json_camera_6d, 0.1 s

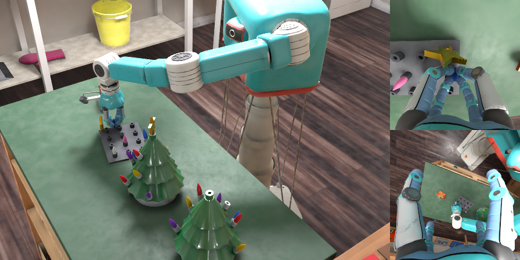R -92 -552 1480, -1 79 62, 17 61 -77, 126, tips 0 -73 123, 72 0 123, 0 72 123, -72 0 123. L -272 -28 1543, -2 79 61, -90 -28 34, 9, tips 0 11 123, 11 0 123, 0 -11 124, -11 0 124. Base. Camera 970, 1 -79 -62
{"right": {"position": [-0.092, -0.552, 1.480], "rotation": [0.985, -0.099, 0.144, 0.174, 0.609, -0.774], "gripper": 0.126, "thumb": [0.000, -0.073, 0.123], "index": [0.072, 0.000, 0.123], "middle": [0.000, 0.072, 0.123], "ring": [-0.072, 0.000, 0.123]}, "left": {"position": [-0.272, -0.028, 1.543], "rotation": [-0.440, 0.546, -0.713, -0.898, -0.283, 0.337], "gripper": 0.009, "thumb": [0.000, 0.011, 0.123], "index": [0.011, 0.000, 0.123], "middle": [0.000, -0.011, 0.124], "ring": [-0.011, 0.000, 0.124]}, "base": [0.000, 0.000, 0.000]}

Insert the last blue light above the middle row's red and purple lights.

{"right": {"position": [-0.092, -0.552, 1.480], "rotation": [0.985, -0.100, 0.143, 0.174, 0.609, -0.774], "gripper": 0.126, "thumb": [0.000, -0.073, 0.123], "index": [0.072, 0.000, 0.123], "middle": [0.000, 0.072, 0.123], "ring": [-0.072, 0.000, 0.123]}, "left": {"position": [-0.273, -0.028, 1.543], "rotation": [-0.440, 0.546, -0.713, -0.898, -0.283, 0.337], "gripper": 0.000, "thumb": [0.000, 0.000, 0.116], "index": [-0.005, 0.000, 0.113], "middle": [0.000, 0.006, 0.113], "ring": [0.006, 0.000, 0.113]}, "base": [0.000, 0.000, 0.000]}
